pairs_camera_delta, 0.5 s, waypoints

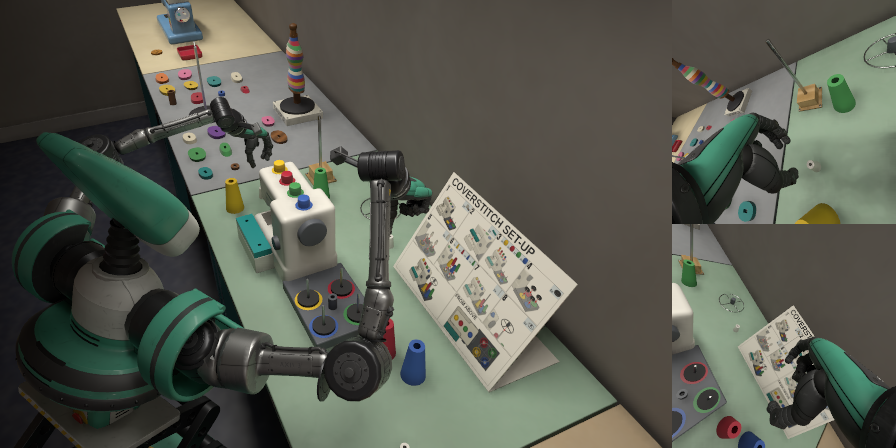R 126 -5 1090, 1 77 64, 59 -52 62, 43, tips 15 7 119, 15 86 119, 7 43 74, -10 40 66, -21 39 60. L -229 -191 1612, 0 78 63, -57 52 -64, 38, tips 15 -20 124, 24 -73 125, 6 -73 125, -10 -40 66, -22 -40 60. Base. Camera 1008, 0 -77 -63

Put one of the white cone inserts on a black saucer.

R: position x=+0 y=+0 z=+0 rotation rx=-0.1 ry=-0.1 rz=-0.1 grip=+1 thumb thumb_x=+0 thumb_y=+0 thumb_z=+0 index index_x=+0 index_y=+0 index_z=+0 middle middle_x=+0 middle_y=+1 middle_z=-1 ring ring_x=+0 ring_y=+0 ring_z=+0 little little_x=+1 little_y=+0 little_z=-1 | L: position x=+1 y=+99 z=+85 grip=+1 thumb thumb_x=+0 thumb_y=+0 thumb_z=+0 index index_x=+0 index_y=+0 index_z=+0 middle middle_x=+0 middle_y=+1 middle_z=+0 ring ring_x=+0 ring_y=+0 ring_z=+0 little little_x=+0 little_y=+0 little_z=+0 | base forward=+0 left=+0 turn_left=+0.0
